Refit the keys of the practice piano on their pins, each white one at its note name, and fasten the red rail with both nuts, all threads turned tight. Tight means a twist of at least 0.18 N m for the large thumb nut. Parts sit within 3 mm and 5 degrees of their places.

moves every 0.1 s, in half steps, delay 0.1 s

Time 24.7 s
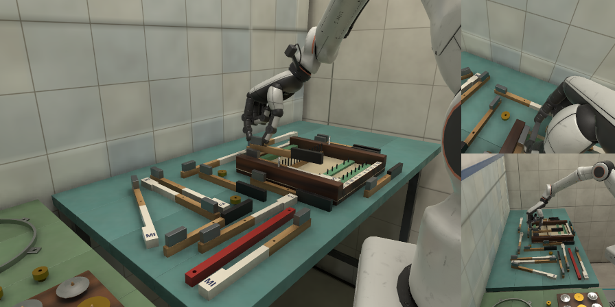C519 R518562475479593471428505569020t521537677i521594678m509563593r486559583l470558575e562460380

R500502500502500499500
hold
hold
R497502495
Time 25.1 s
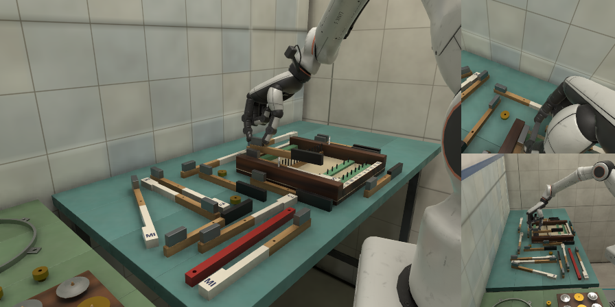C519 R518562475479594472428505569020t521537677i521594678m509563593r486559583l470558575e561459380

R494504489502500499500
R495504491
R498504496
R500510500
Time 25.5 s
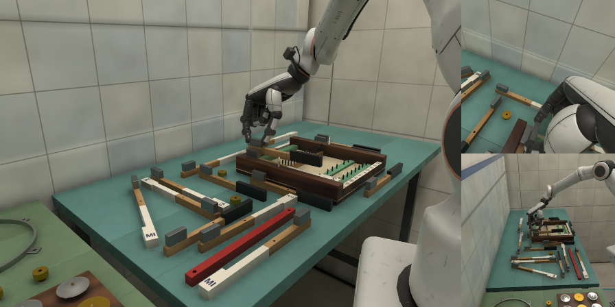C519 R517562474480594473428504569020t521537677i521594678m509563593r486559583l470558575e561458379

R500514500
R499514498
R501512497
hold
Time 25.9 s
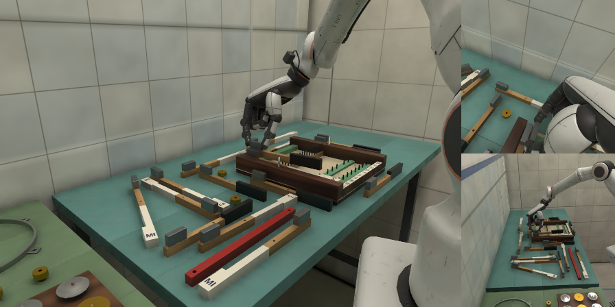C519 R517565474480594473428504569020t521537677i521594678m509563593r486559583l470558575e561459380

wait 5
R499500498
hold
hold
hold
R501508497500498500500
R501514497501498502500
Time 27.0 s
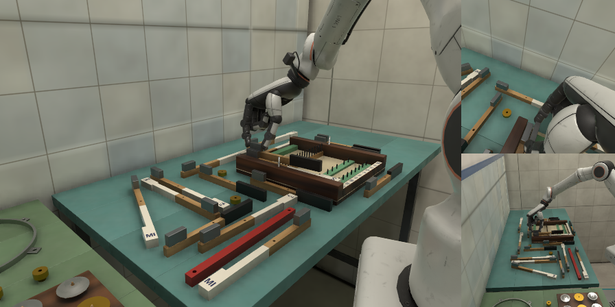C519 R517565474480594473428504569020t521537677i521594678m509563593r486559583l470558575e561459380

R500518500
R502518499
R501514497501500502500
R503508496503500505500
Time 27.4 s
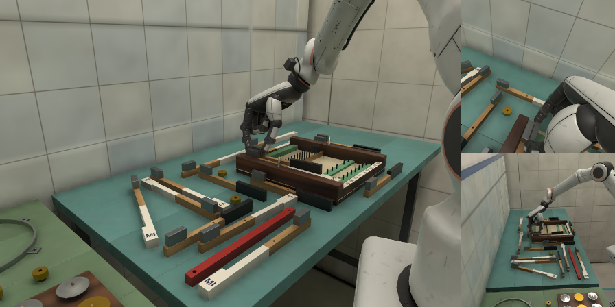C519 R517569474479594473427504568020t521537677i521594678m509563593r486559583l470558575e561461381

R503504496505500504500
R503502496504500503500
hold
hold
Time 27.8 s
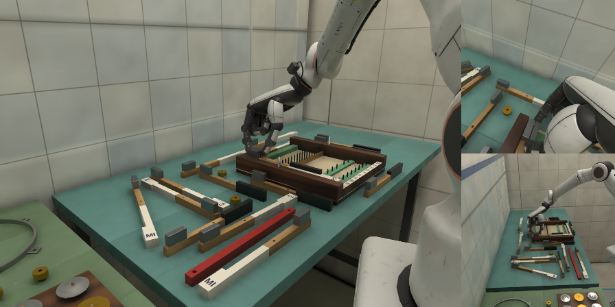C519 R518570473477594475427500568020t522537677i521594678m509563593r486559583l470558575e562460381

hold
Rt500503499i500497499
Rt501500500i500499500
R499500498t500499500i500501500
Rt500498500i500502500
Rt500498500i500502500
Rt500497500i500503500
Rt500492500i500508500m500499504r500499503l500499502
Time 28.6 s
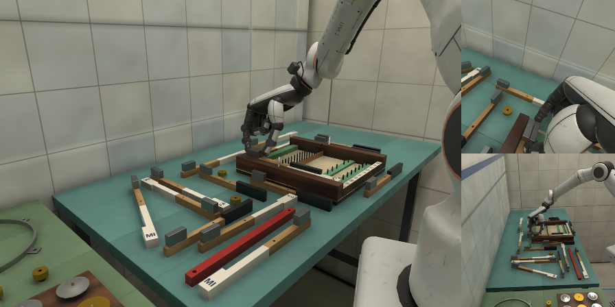C519 R518569473476594475427500568024t522535677i521597678m509563593r486559583l470558575e562460381

Rt500490500i500511500m500499507r500497505
Rm500500506r500497505l501497505
Rm500500508r500498504l501497504
Rt500499500r500500503l501498504
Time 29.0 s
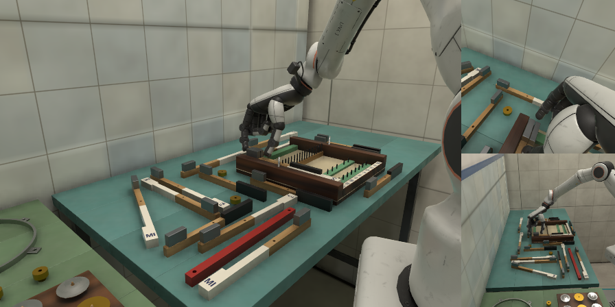C519 R518569473476594475427500568038t521526677i521607678m509562599r486556588l469556578e562460381

R500496500r500500503
R500486500m500500502l500500502
R500464500r500501502l500501502
R502438499r500501502
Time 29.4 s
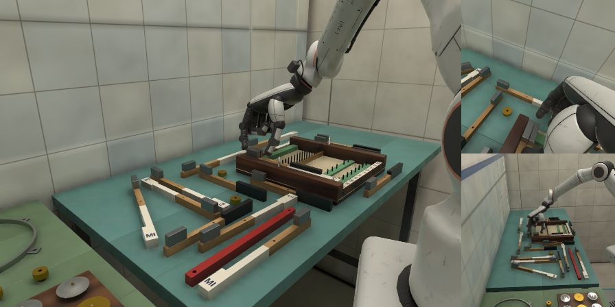C519 R518569473476594475427500568039t521525677i521609678m509562604r486556591l470554582e562460380

R502436499l500501502
R499454498
R499478498
hold
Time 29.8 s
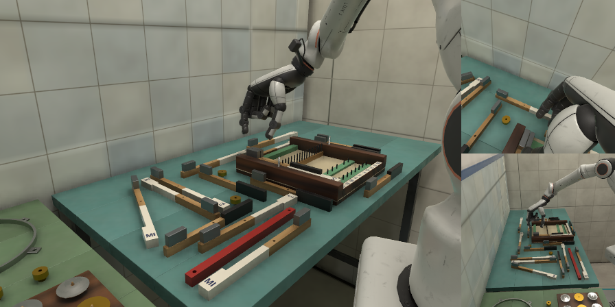C519 R518556473476594476427500569039t521525677i521609678m509562605r486557593l470555585e562456376

hold
hold
B499498500
B495491500
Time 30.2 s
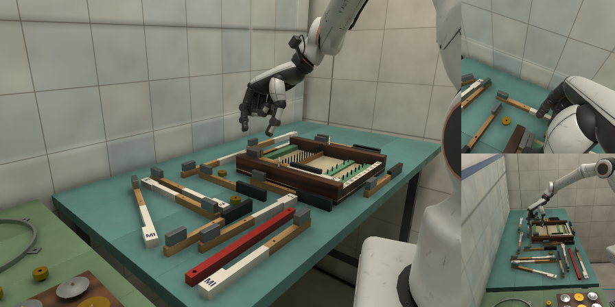C519 R518555473476594475427500568039t521525677i521609678m509562605r486557594l469555585e562455376

B489481500
B483470500
B478462500
B474455500
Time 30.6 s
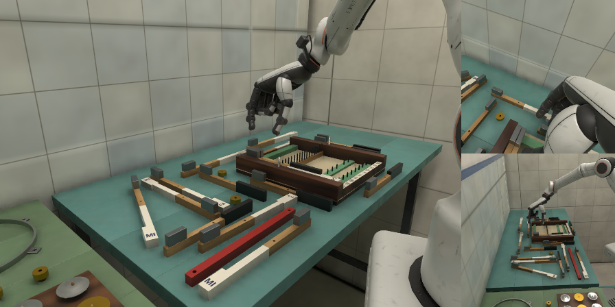C519 R525555478477594475427500568039t521525677i521609678m509562605r486557594l469555585e569455381

B470450500
R500500500 B469446500
B468444500
B468444500
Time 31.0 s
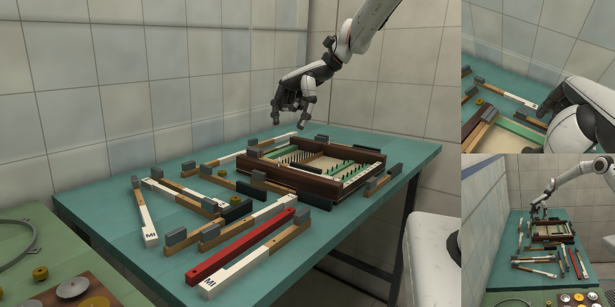C519 R542555491477594475427500568039t521525677i521609678m509562605r486557594l469555585e590455396

B469447500
B471450500
B474456499
B478463499
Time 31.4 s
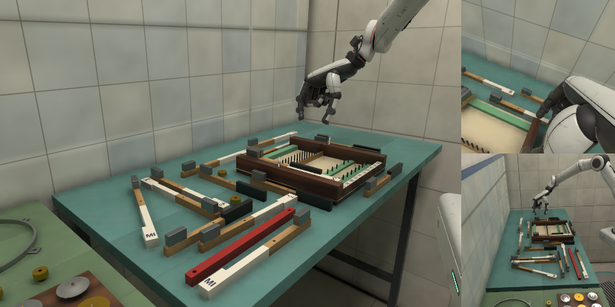C519 R565555507476594475427500568039t521525677i521609678m509562605r486557594l469555585e612455411

B484472500
B490481500
B495491500
hold
